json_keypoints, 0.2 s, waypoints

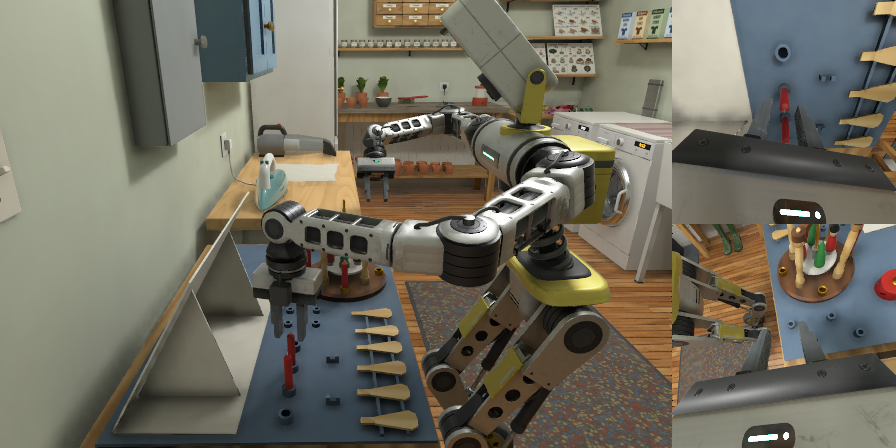R 330 -267 162, 0 71 -70, 100 0 0, 39. L 537 299 90, 0 0 -100, -97 26 0, 33. Base. Camera 461 1005 562, -1 -94 -35, -100 1 0
{"right": {"points": [330.0, -352.6, 247.0, 300.9, -267.4, 162.4, 359.7, -267.5, 162.5]}, "left": {"points": [537.3, 298.9, 210.0, 512.0, 305.5, 90.0, 562.7, 291.8, 90.0]}, "base": [0.0, 0.0, 0.000]}

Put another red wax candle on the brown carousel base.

{"right": {"points": [330.5, -352.6, 246.8, 301.3, -267.2, 162.4, 360.1, -267.2, 162.5]}, "left": {"points": [537.5, 299.9, 194.0, 511.9, 305.3, 74.0, 562.7, 292.0, 74.1]}}
